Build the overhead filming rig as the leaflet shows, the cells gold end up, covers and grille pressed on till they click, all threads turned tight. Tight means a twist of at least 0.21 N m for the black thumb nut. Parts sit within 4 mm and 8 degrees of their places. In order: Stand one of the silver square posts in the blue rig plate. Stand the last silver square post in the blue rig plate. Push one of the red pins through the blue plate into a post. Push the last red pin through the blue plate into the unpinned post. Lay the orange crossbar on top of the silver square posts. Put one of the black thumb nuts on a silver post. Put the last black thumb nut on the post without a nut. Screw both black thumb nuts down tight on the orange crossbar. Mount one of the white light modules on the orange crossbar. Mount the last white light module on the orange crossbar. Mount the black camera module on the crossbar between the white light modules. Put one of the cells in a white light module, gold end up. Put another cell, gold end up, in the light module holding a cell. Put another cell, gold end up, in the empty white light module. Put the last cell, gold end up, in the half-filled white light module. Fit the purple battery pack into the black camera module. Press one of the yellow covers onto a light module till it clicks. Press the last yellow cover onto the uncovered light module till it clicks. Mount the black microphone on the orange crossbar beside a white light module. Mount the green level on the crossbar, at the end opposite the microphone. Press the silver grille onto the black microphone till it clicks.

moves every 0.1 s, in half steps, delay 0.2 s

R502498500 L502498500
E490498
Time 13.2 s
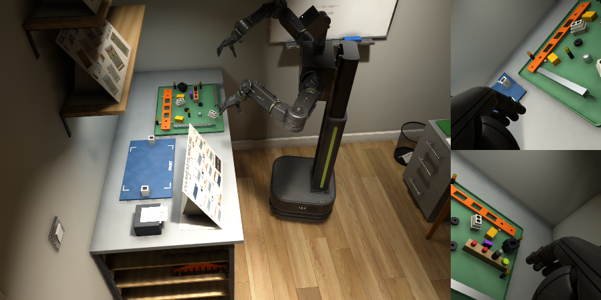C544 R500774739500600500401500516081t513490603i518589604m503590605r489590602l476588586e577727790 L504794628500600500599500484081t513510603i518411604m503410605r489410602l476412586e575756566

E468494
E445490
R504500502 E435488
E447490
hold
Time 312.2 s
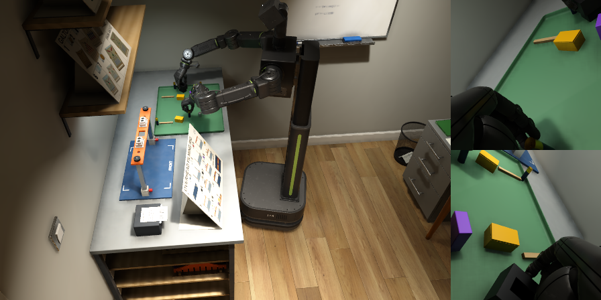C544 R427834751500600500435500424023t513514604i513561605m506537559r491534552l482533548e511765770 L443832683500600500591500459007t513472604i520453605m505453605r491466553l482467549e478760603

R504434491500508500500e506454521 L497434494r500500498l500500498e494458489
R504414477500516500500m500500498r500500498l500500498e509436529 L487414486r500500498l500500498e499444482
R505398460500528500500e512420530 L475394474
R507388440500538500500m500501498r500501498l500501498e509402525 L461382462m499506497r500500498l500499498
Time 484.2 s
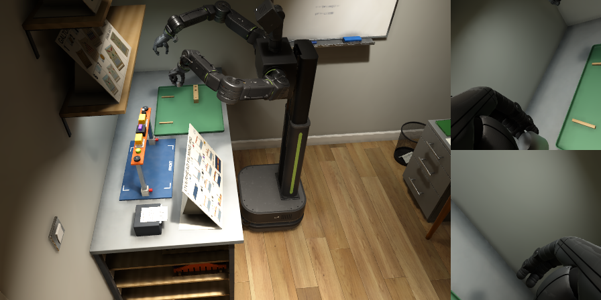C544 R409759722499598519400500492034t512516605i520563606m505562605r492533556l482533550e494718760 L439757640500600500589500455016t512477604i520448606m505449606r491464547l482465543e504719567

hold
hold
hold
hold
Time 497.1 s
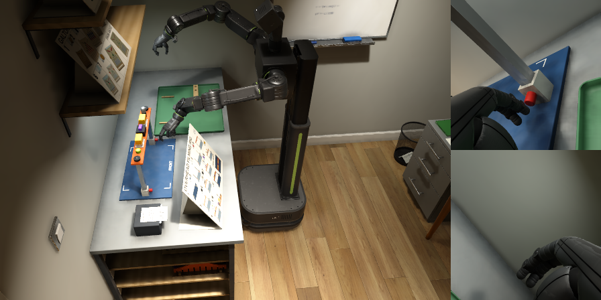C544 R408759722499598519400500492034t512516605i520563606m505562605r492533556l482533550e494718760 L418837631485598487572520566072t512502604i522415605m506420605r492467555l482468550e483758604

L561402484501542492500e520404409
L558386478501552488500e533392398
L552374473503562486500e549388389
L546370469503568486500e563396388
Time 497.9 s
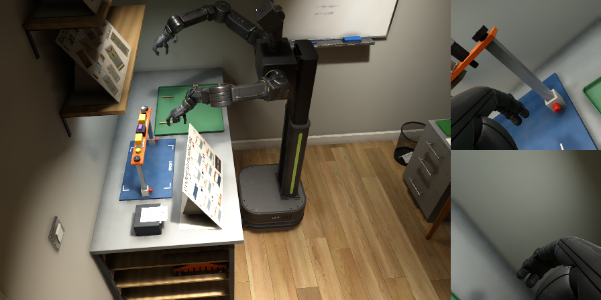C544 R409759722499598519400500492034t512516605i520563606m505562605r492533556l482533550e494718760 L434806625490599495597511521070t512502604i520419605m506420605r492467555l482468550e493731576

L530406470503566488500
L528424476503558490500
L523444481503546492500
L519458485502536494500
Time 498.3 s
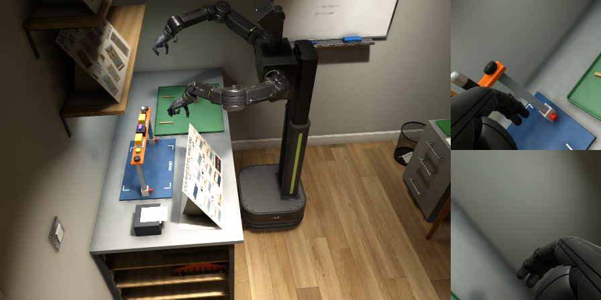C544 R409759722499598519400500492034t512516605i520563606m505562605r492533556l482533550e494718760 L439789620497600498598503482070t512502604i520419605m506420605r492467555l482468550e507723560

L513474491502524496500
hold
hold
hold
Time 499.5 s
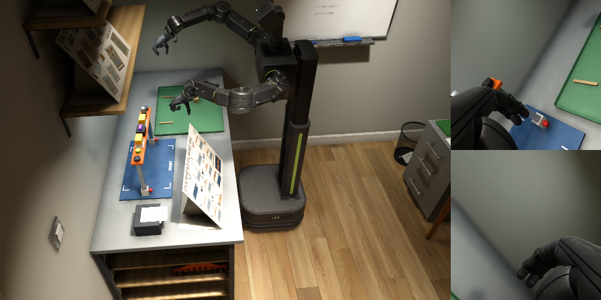C544 R409759722499598519400500492034t512516605i520563606m505562605r492533556l482533550e494718760 L442783618500600500593500462070t512502604i520419605m506420605r492467555l482468550e514722555

hold
hold
hold
hold
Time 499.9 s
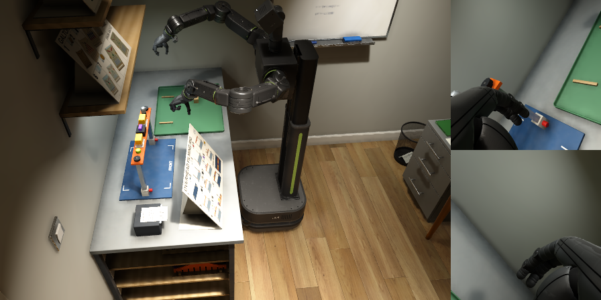C544 R409759722499598519400500492034t512516605i520563606m505562605r492533556l482533550e494718760 L442783618500600500593500462070t512502604i520419605m506420605r492467555l482468550e514722555

hold
hold
hold
hold
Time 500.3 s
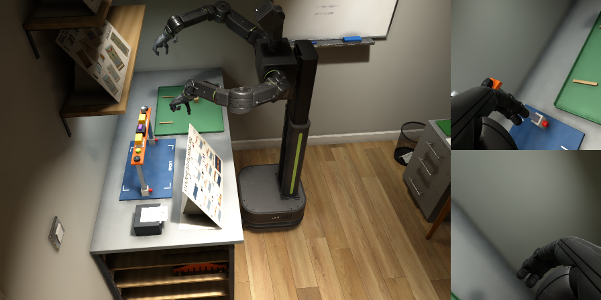C544 R409759722499598519400500492034t512516605i520563606m505562605r492533556l482533550e494718760 L442783618500600500593500462070t512502604i520419605m506420605r492467555l482468550e514722555

done
